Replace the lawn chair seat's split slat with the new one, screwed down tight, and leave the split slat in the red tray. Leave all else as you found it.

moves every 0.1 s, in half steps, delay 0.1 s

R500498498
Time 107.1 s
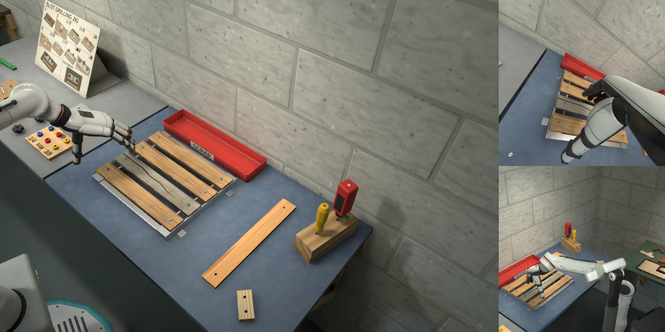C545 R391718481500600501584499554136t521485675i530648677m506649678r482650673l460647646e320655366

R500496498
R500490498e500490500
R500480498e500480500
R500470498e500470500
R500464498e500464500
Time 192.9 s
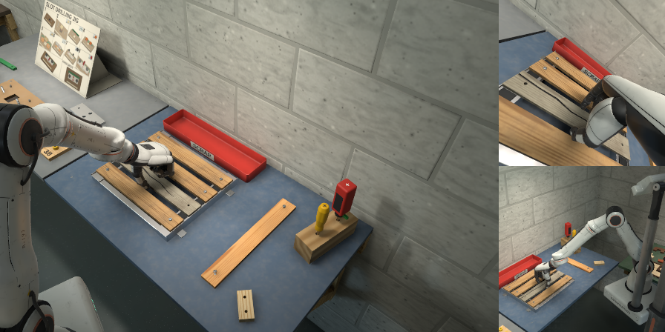C545 R431742475500600501565499576030t521530676i521601678m509562605r486557594l470555585e407608371

Ri500502500
Ri500503500
Rt501503500i500498500
Rt501512498i501489498m500500497r500501497l500501497
Rt502520496i502480496m500499495r500500496l501501496
Rt502523495i503477495r500500496
R501516494i503478495m500500495r500500496l501501496
R501504496m500500495r500500496
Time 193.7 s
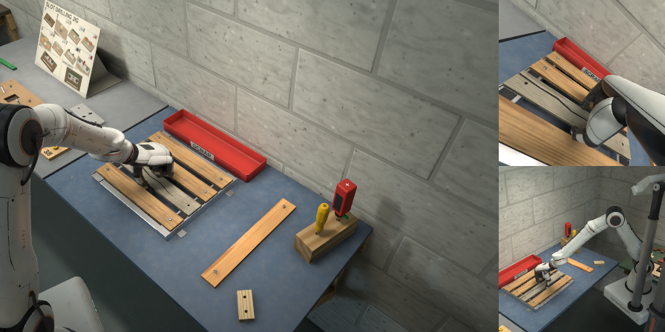C545 R431743475500600501565499576028t521532676i521601678m509561600r486557590l470556581e407608371

R501490496m500500496r500501496l501501497
R501474496m500500496r500501496l500501497
R502460498m500500496r500501496l500501497
R505460503m500500496r499501496l500501497
R510466512m500501497r499501497l500501497
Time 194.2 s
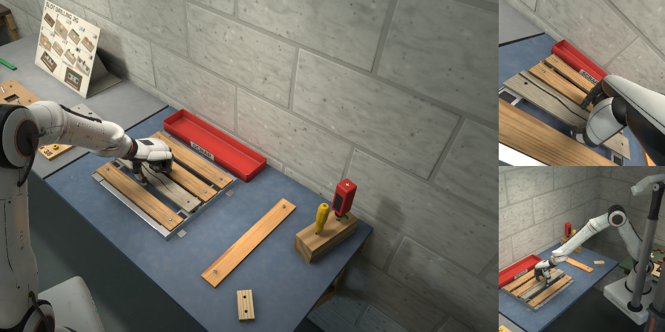C545 R431737475500600500565500576028t521531676i521601678m509561593r486558583l470558575e406606368

R524478532502502498500
R542486552m500502498r500502498
R559492571502502498500
R568492586505504497500
R574492589505504495500
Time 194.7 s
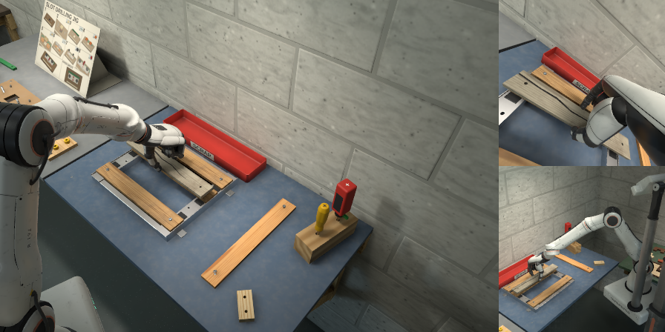C545 R442733489501600501566498575030t521531676i521601678m509563589r486560580l469559573e410610374

R574492589505504495500
R574492585507502495500
R569492580507500495500
R567492573507500495500
R560494566507498495500
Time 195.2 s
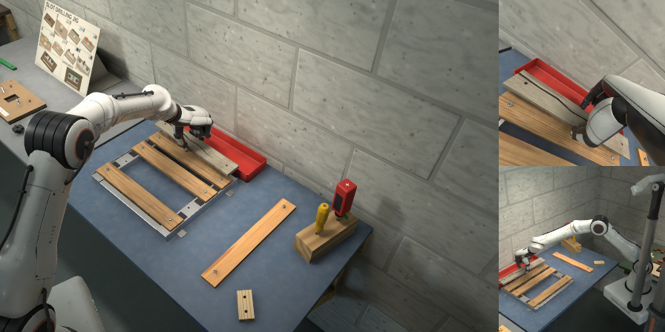C545 R462732513504600503567495574030t521531676i521601678m509563589r486560580l469559573e418626389

R552496554507498495500
R544498546507496495500
R532502531
R521502519505498497500
R511498508
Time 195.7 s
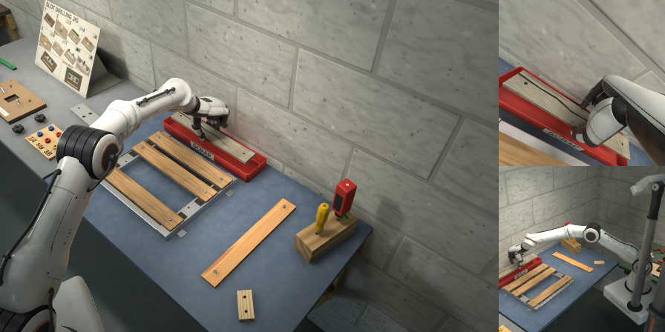C545 R474733525506600506565492575030t521531676i521601678m509563589r486560580l469559573e424642397

hold
hold
hold
R498512500499500496500
R496526499495500493500
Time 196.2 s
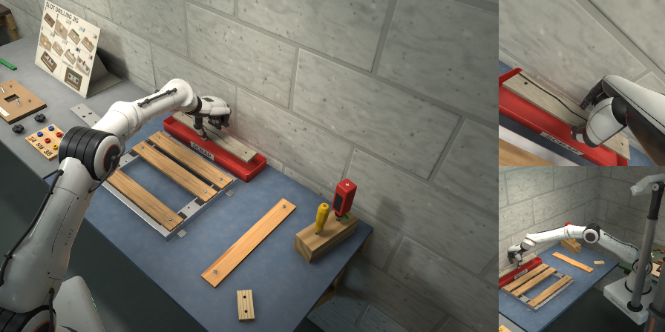C545 R475733526507599507565490576030t521531676i521601678m509563589r486560580l469559573e425643398

R496534499494500491500
R496532499494500491500
R496528499494500491500
R498520500495500493500
R498508498
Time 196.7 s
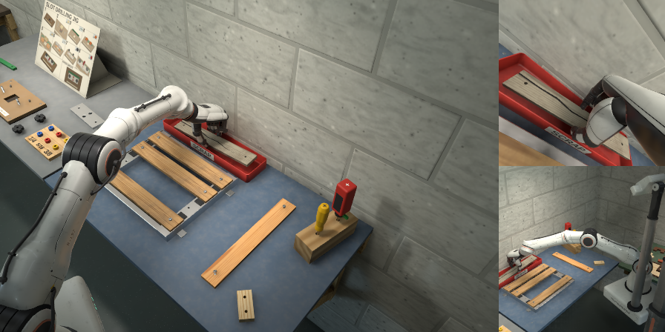C545 R475742527515599501564490576030t521531676i521601678m509563589r486560580l469559573e423650401

hold
R499500496
hold
Rt502517497i502483497
Rt501506499i501494499
R498496498t500499500i500501500
R498482498t500498500i500501500
R498468498500500500500t500498500i500502500
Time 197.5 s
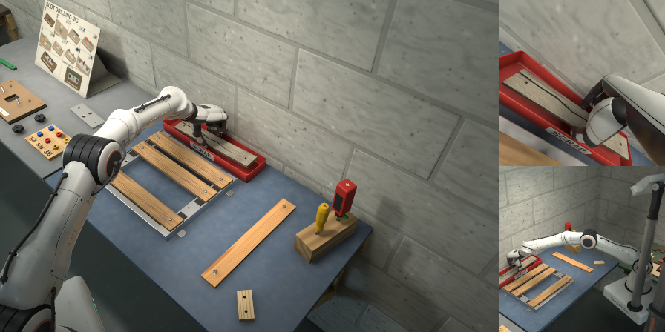C545 R475742527515599500564490576031t521531677i521603678m509563589r486560580l469559573e423652402

R501456494502504502500t500498500i500502500
R504458489503510507500t500497500m500499504r500499502l500499502
R510466484509522516500i500502500m500499508r500498506l500498505
R513478476511532527500m500500508r500499505l500498504
R519484469515544534500t501499500m500500509r500498509l501498507
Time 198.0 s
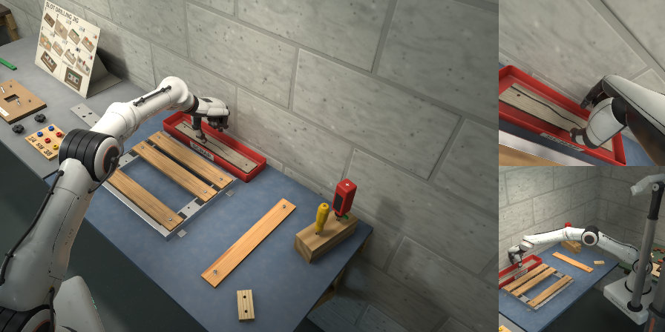C545 R476733525506600504574493567036t521527677i521606678m509562596r486558584l469557576e423646400

R521484466518552541500m500499508l501499506
R522486462518556542500r500499506l501499506
R520488463518558542500
R520488463518560541500r500500502
R520486463516560540500m500500501
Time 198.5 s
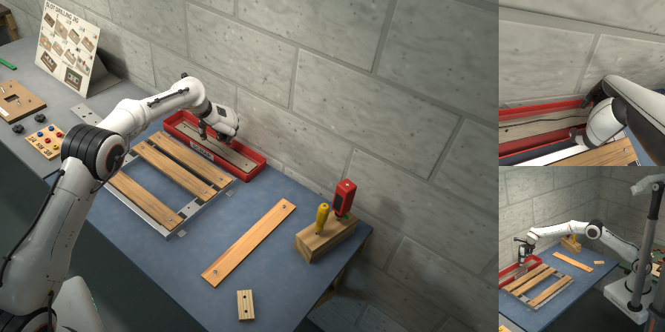C545 R480730517476593527596518523036t522526677i521606678m509561605r486557593l470555584e429639394

R520486461514562542500
R518486463514562540500
R518486461514564540500
R517486459512562539500
R517488457510562539500
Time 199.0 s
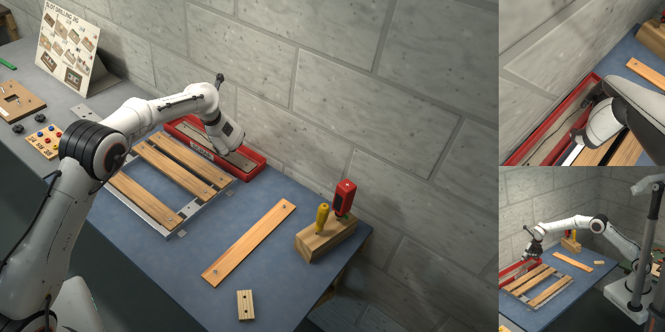C545 R485726509469574559579554473036t522526677i521606678m509561605r486557594l470555584e433631387

R516490454509564537500
R516490450507564536500
R518490444507564536500
R524494433506564532500
R527498420500562529500
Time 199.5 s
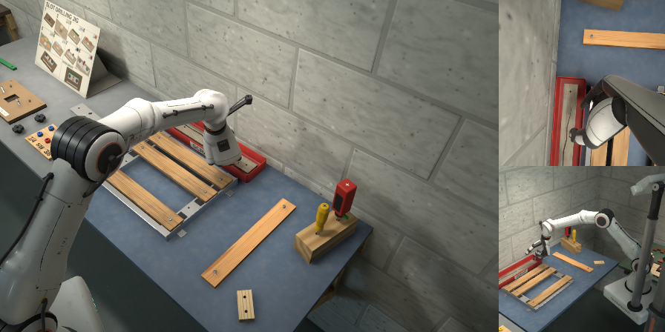C545 R491723497491560580527579444036t522526677i521606678m509561605r486557594l470555584e435623380

R530504406494548521500
R534508397488532510500
R537514391478510498500
R535516391468488487500
R534518397459466479500
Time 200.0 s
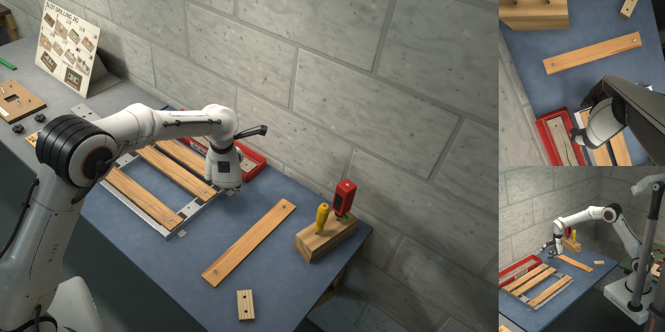C545 R500726469510567573501574433036t522526677i521606678m509561605r486557594l470555584e436614369

R531518400454452474500
R527516408450446475500
R526516413448446477500
R523514419445448480500
R520514422444450482500
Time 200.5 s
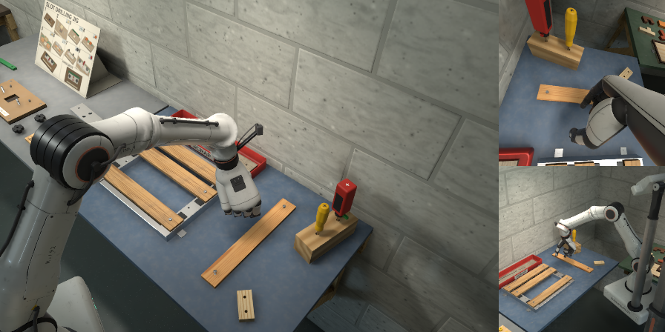C545 R508732442499591541547536420036t522526677i521606678m509561605r486557594l470555584e435612367

R519516428448454487500
R517518438455464491500
R511522457469476494500
R505526475480486496500
R502518488488492498500
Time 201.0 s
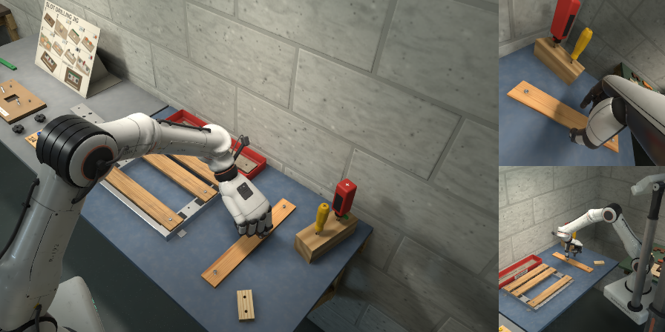C545 R512739423499600502575502433036t522526677i521606678m509561605r486557594l470555584e436615370

R501504496
hold
hold
R501514496t500497500i500503500
R503528495t500495500i500505500
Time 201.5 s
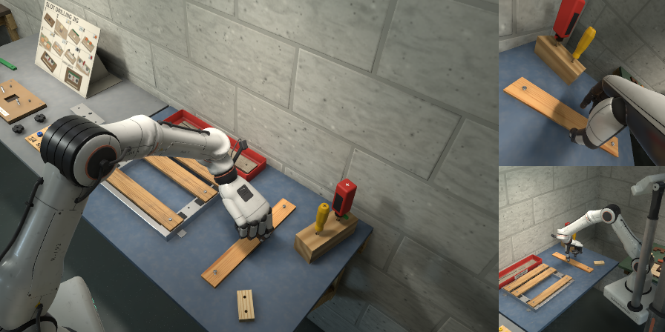C545 R512740423500600500575500434036t522526677i521606678m509561605r486557594l470555584e436616371

R503530495
R501522496
R499522496
R498520498
hold
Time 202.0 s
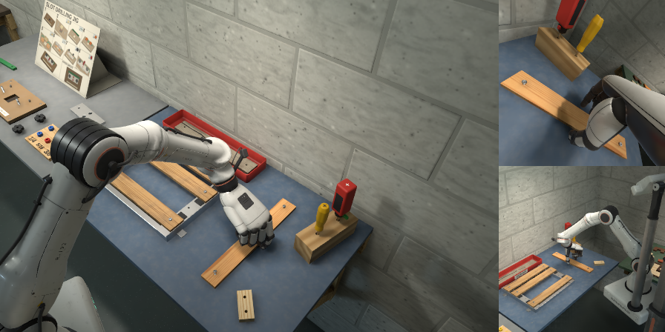C545 R512748423500600500575500434043t521522677i521611678m509561605r486557594l470555584e438620374

R500500498
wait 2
Rt500508500i500495500
Rt500513500i500489500
Rt500513500i500488500
Rt500512500i500488500
